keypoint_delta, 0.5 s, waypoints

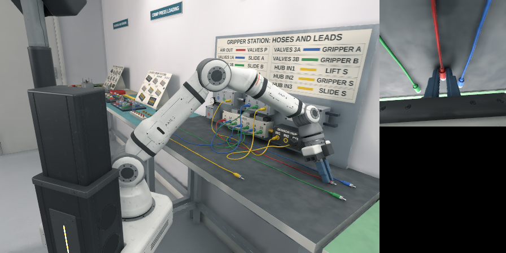R 476 393 698, 28 87 -41, 82 0 57, 12. Base. Camera 408, 1 30 95, 100 -2 0

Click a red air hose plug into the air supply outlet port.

R495474503512500508492500496 B500500500
